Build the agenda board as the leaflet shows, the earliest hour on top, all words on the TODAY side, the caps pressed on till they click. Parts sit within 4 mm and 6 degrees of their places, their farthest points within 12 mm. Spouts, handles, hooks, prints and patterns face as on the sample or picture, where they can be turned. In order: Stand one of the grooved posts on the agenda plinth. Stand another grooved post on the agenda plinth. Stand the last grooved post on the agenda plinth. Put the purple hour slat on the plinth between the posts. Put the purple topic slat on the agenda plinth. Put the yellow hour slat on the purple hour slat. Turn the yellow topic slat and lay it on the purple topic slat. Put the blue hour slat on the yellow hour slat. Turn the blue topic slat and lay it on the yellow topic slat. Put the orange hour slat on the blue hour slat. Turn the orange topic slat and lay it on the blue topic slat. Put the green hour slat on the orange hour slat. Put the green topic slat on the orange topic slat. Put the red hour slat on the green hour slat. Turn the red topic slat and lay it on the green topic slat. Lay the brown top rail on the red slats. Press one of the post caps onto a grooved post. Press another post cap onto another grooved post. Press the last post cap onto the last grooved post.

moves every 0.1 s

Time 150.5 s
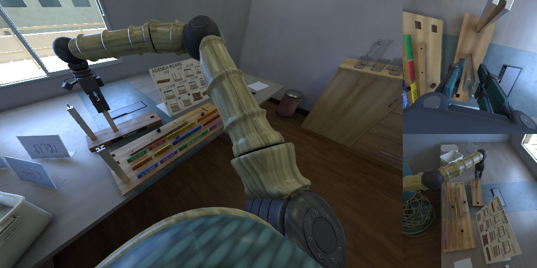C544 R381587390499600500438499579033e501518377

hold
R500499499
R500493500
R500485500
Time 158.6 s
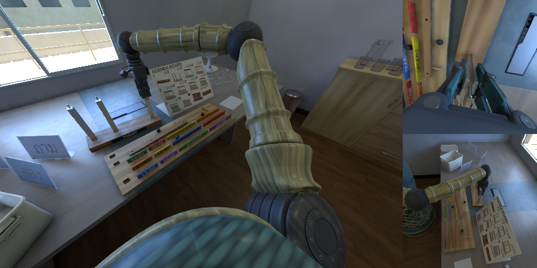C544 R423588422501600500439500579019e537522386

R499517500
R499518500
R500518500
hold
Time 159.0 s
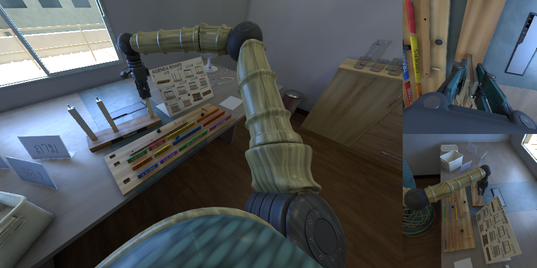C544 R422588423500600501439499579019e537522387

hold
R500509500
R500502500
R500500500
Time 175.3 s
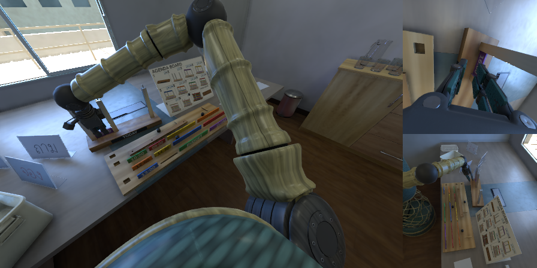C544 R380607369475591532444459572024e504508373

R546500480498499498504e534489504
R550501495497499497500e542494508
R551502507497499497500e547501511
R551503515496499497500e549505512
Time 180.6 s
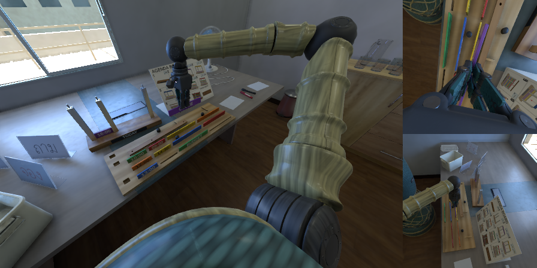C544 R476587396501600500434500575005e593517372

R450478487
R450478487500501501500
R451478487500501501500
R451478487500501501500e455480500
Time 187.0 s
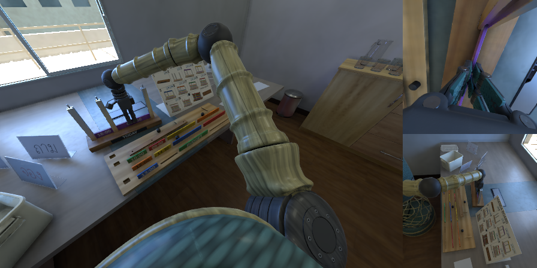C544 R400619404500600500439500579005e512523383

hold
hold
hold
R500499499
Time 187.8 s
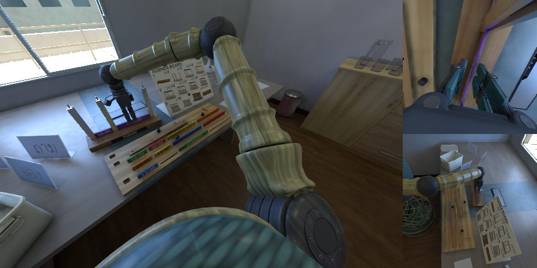C544 R402612402500600500439500579024e514519381

R524485469e528484497
R531494461e532483497
R535498458500499500500e534484497
R538500460499498500504e535486497
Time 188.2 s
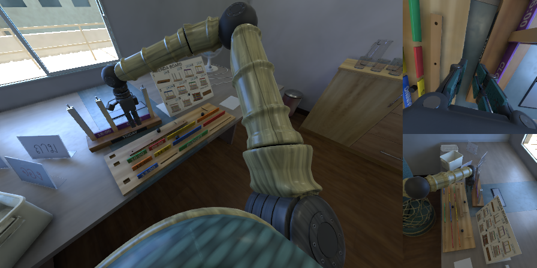C544 R416609385499600501438499578024e528511380

R542502462499498499500e537490497
R543503465499497499500e537493497
R544504466499497499500e538494497
R544505466499497499500e537495497
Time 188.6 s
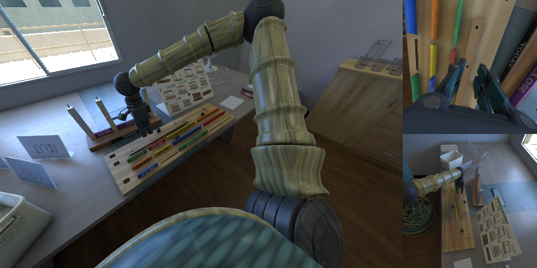C544 R435610370499600501435499576028e544507378

R544507466499497499500e537498497
R542509468499497499500e534500497
R535517474499497499500e524504500
R524526481499498499500e511508503
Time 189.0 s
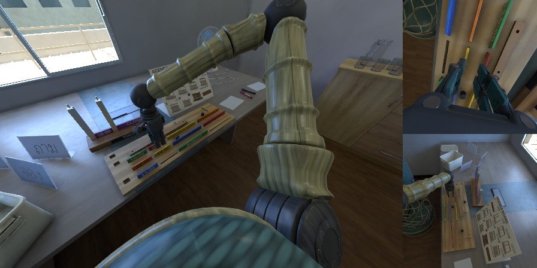C544 R451616358500600500431499573028e558507378

R512527490e501509505
R504520497
R501510500
R499503500
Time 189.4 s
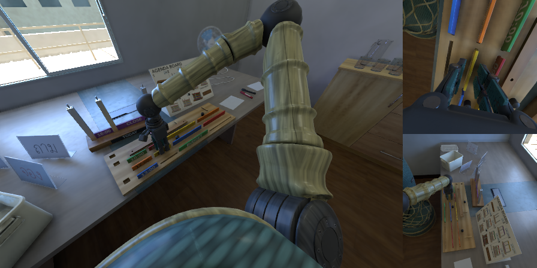C544 R454623356500600500431500573028e558510379

hold
hold
R500500500500500500472
hold
hold
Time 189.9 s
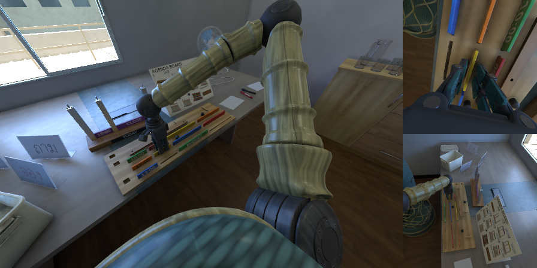C544 R453623356500600500431500573022e558510379

hold
hold
hold
R500498499
R500492499
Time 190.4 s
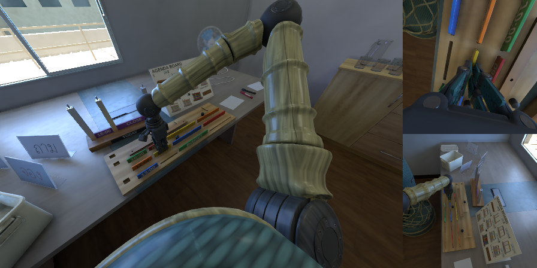C544 R454623356500600500431500573005e558510379

R499484500
R497472500
R493462500e506488492
R481460502500501500500e494487493
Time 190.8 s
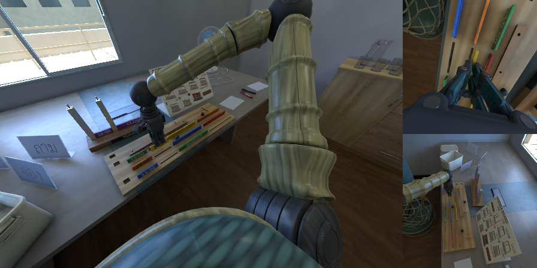C544 R451609356500600500431500573005e560506376

R468463504e478485493
R459467505500502499500e468485493
R456469504e464487494
R456470504500502500500e464489494
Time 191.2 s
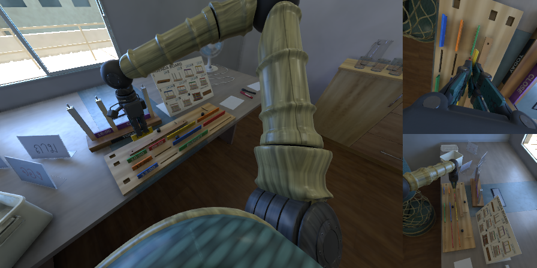C544 R436596358501600500433501574005e548499373

R456471505500502501500e465490494
R456472505501502501500e465492493
R455471505
R456472504500502500500
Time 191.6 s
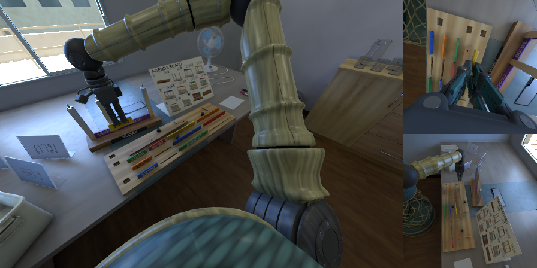C544 R414582361501600500435501576005e532495370

R456471505
R456471505501502501500
R456471505501502501500e464498490
R459473504
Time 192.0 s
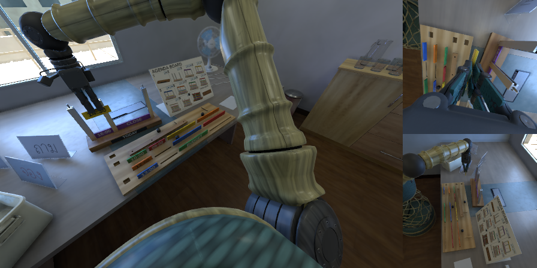C544 R395569363501600500437501578005e515493365

R464478504500501500500
R473483503500502501500
R483489502
R493494501
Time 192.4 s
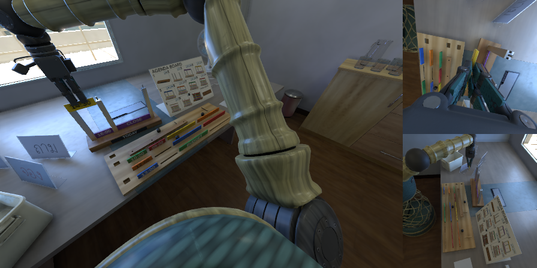C544 R384563364500600500439501579005e504493361

hold
hold
hold
R496500505
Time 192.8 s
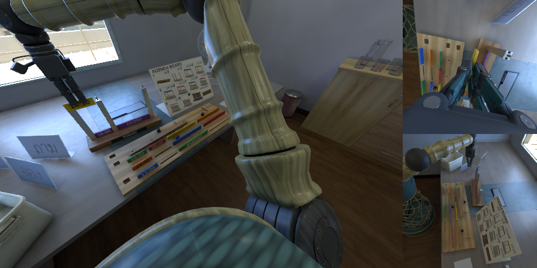C544 R384563364500600500439500579005e504493361

R492498511
R485497520e485510502
R479496527501499500500e478514502
R476497531
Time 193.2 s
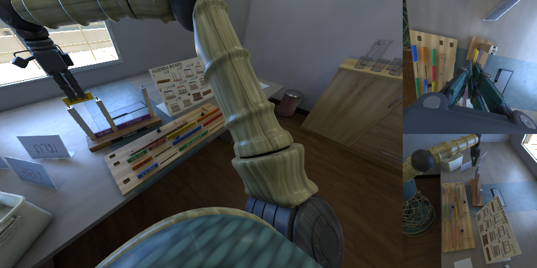C544 R376561374501600500438501578005e497497361

R477499530
R483507521
R491516511
R497517504
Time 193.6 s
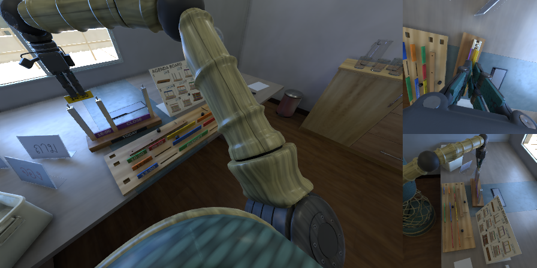C544 R370565382501600500438500579005e489502361

R499514500
R500511499e501506505
R500509500
R500506500
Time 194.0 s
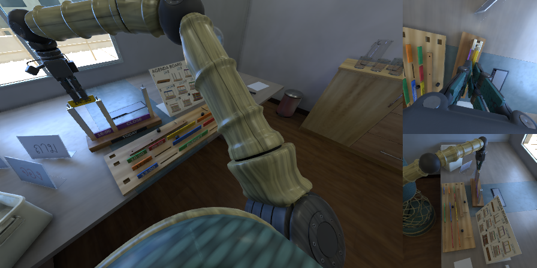C544 R370570382500600500438500578005e489505363

hold
hold
hold
R501506500
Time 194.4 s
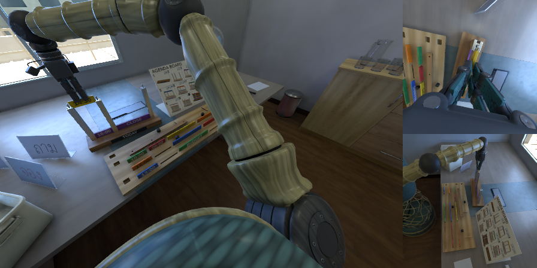C544 R370571382500600500438500578005e489505363

R501512499
R501517499502501502500
R501520499506501504500
R501522499512500509500
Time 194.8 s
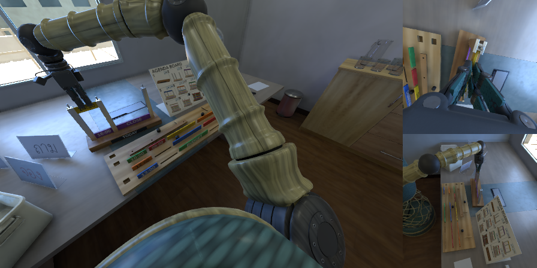C544 R371579382496600507439492579006e490505364

R501522498516500513500e522483499
R502522498518500514500e520481495
R502523498517500513500e513481491
R501526498511500508500e503490493
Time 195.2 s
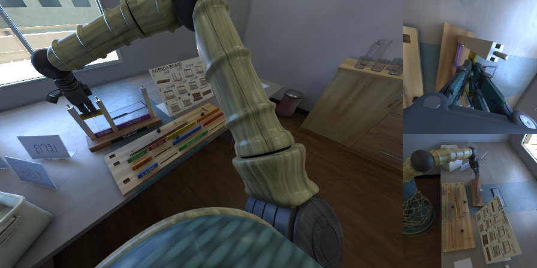C544 R371588381477593530443462573008e498497362

R500527499e496500498
R499531500501500501500e492507502
R499531501e492510504
R500528500e492509504
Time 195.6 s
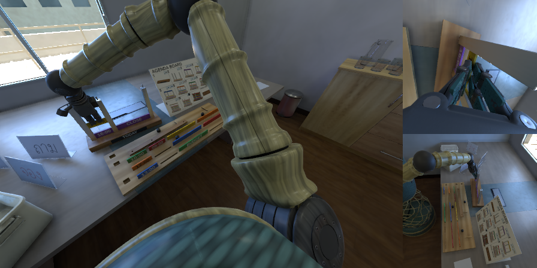C544 R371602381476592532444460572007e496499362

R500523500e493508503
R500518500e494506502
R500513500e496505501
Re498502500
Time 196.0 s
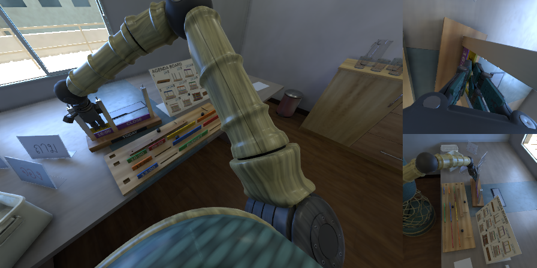C544 R371609381476592532444460572007e493502363

R500501500
hold
hold
R499500500501500500517
hold
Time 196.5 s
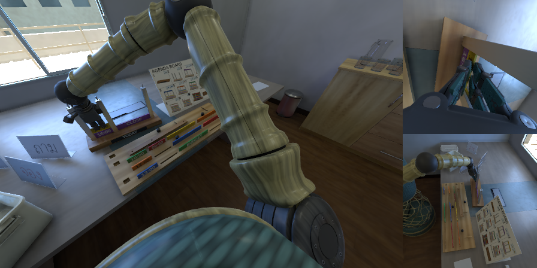C544 R371609381476592532444460572008e493502363

R500500500500500500500
hold
R500495500
R499489499
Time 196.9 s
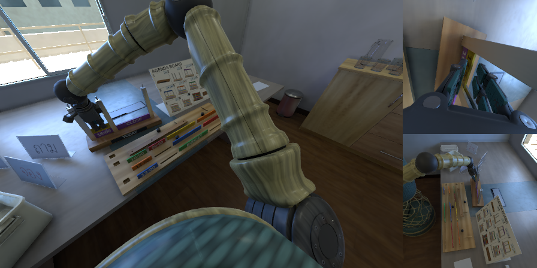C544 R371607381476592532444460572024e493501363

R503483495
R509479489e513487496
R517481479e517482494
R525488467e519478491
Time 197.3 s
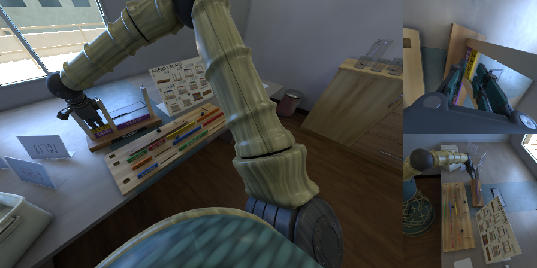C544 R377600374475591532444459572024e498496361

R534496465e523479492
R542501473498499498500e529484497
R547504487496499497504e536492505
R549506503495499496500e540501514
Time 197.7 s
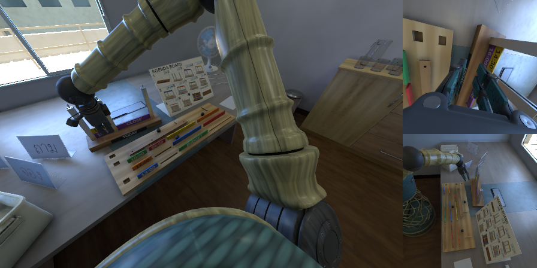C544 R395600365477593529442463573027e511488359

R550509513494499495500e543507519
R550510517494498494500e544510519
R550510518494498494500e545513518
R549509519494499495500e545514516
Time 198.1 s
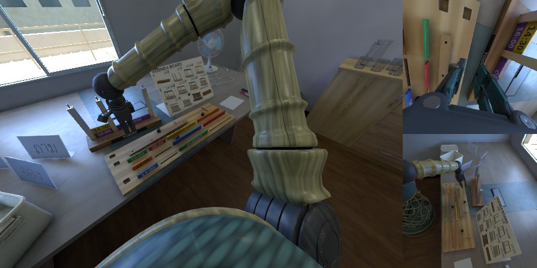C544 R417604372483596521438473574028e531492367

R549509519495499495500e545514514
R549509518495498495500e545515512
R549510518494498494500e544516510
R550509519494499494500e544517508
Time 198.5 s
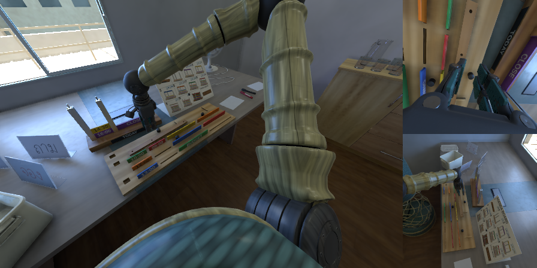C544 R438608380490599513435484574028e551498372

R550509518494499495500e544517506
R549509518495498495500e544518505
R549510518495498495500e541519503
R548512518494499495500e539519502
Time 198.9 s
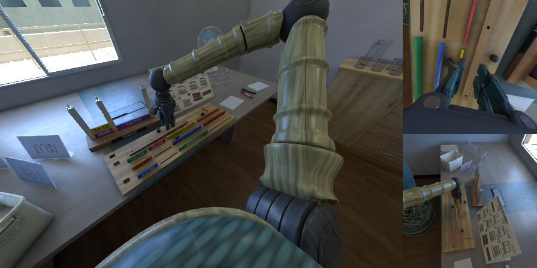C544 R460612387496600504432494573028e571506374

R541518515495499495500e530519503
R529526511497499496500
R517529507
R507523503
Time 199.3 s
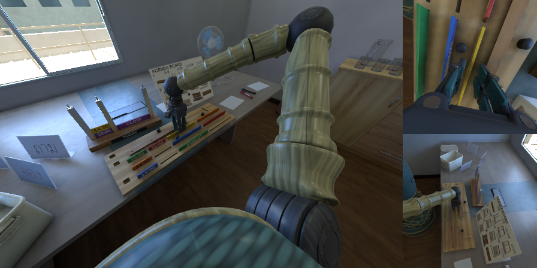C544 R471623391500600500431500572028e580514376

R502513501
R499505500500500500500
hold
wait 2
R500499499500500500472
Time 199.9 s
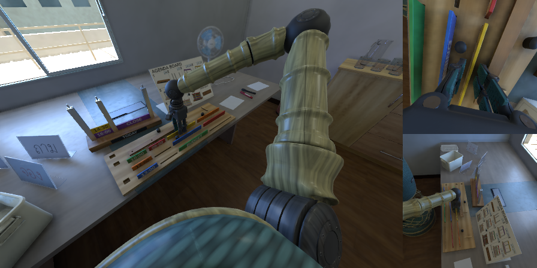C544 R471625392500600500431500572028e579515377

hold
hold
R500500500
hold
hold
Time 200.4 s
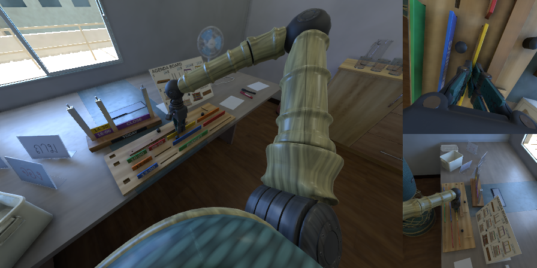C544 R471625391500600500431500572005e579515377

R500496500
R500489500
R499477499500501500500e506495495
R498466500500503500500e507491492
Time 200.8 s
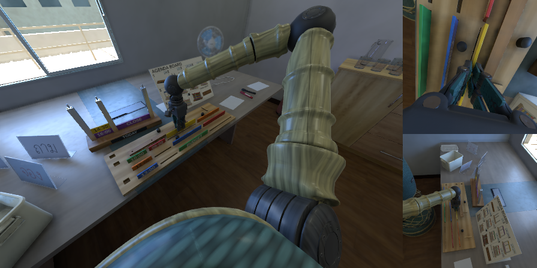C544 R471618391500600500432500573005e580513375

R495462502500512500500e502485490
R490465503500525500500e493480490
R486472504500535499500e485477491
R485476505500540499500
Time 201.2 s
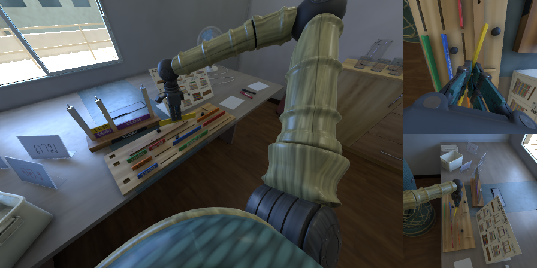C544 R467604393500600500467500595005e578505371

R485479506500541500500
R484479506500541501500e480476488
R485480505500541500500e480478488
R485479506500541500500e478477487
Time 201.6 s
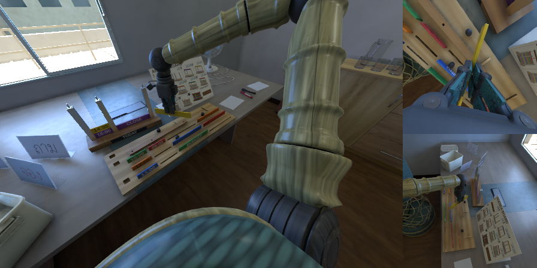C544 R461596396500600500522500598005e569494366

R485479506500541500500e477475485
R484479505500541500500e476475483
R484479505501542500500e475476482
R485479506500542500500
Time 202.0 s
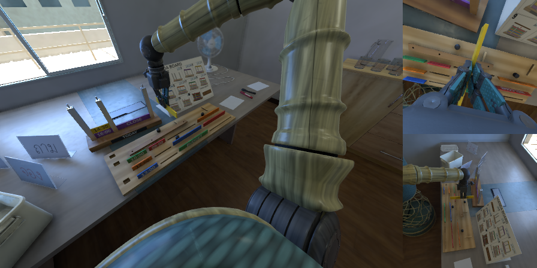C544 R453586399500600500580500559005e558484359

R485479506500541500500
R484479506500541500500e472478479
R484479505501542500500e473480479
R485479505501542500500
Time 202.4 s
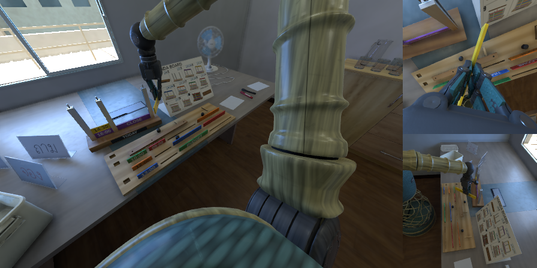C544 R447577401501600500600499500005e546474350

R485479506500541501500
R485479506500541501500e470485477
R486480506500540500500e470487478
R486481505500538500500e470488479
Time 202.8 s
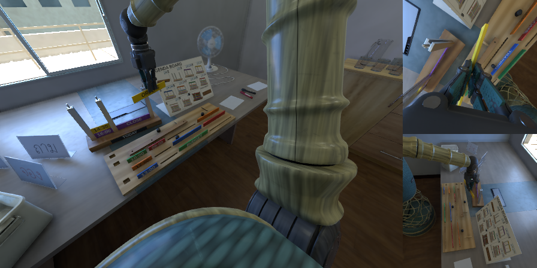C544 R440568404500600500581500442005e533467340

R488484504500531500500e475491482
R492489502500522500500e483495488
R496494502501512500500
R499498501500505500500
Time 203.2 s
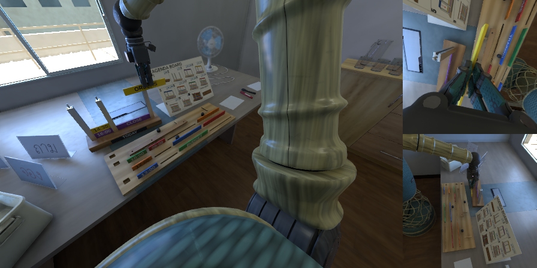C544 R437564405500600500561500421005e525464334

R500499499500501500500
hold
hold
hold
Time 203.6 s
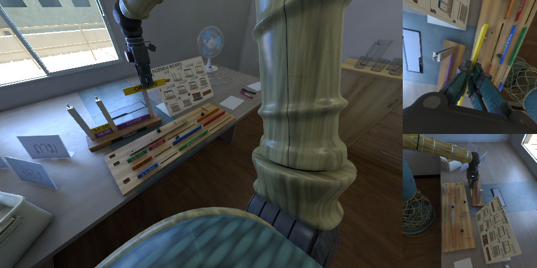C544 R437564405500600500561500421005e525464334

R494500499
R487499498
R477498496
R468497495
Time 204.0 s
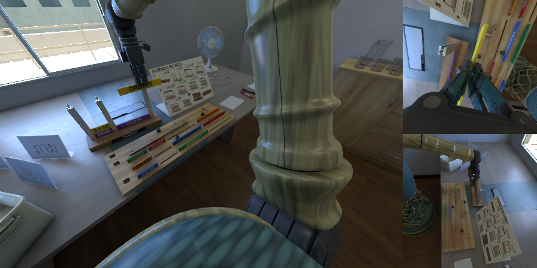C544 R430564404500600500561500421005e520465334

R460496494e471508503
R457496493500500500500
R459497493
R464497494
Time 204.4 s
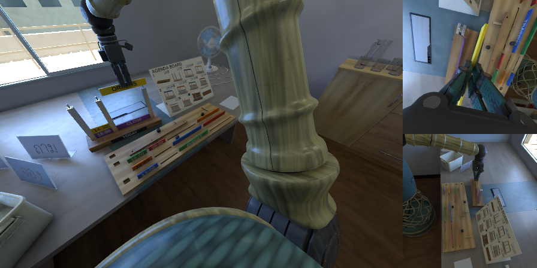C544 R412562401501600500561499421005e507469334

R475497496
R485498497
R493499499499499501500
hold
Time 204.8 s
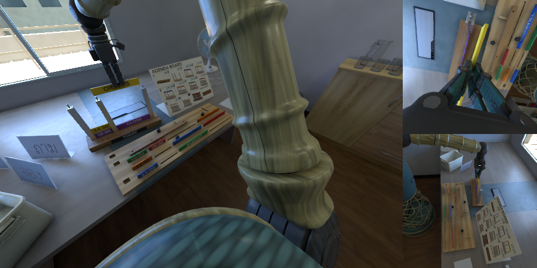C544 R406562401501600499562499421005e501471334

R500500500500500500500
hold
R500499500
R498501506
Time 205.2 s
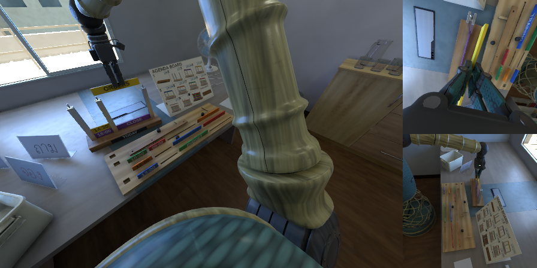C544 R406562401501600499562499421005e500471334

R496504513
R493509517500501500500e492513514
R493514516
R496516510
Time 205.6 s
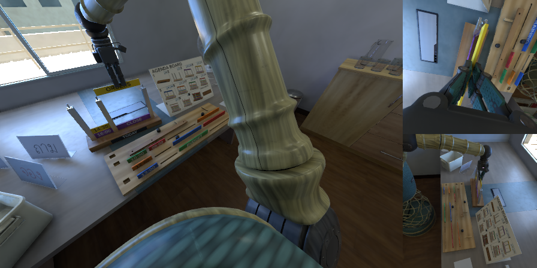C544 R404567408501600499561499421005e497476339

R499515503500500500500
R500512500
R500511500
hold
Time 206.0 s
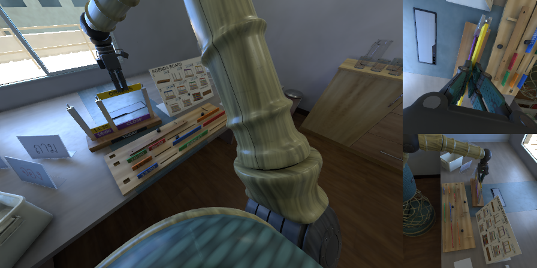C544 R404572408501600499561498421005e496478340

R500502499
R500499499
hold
R500500500
R500506499
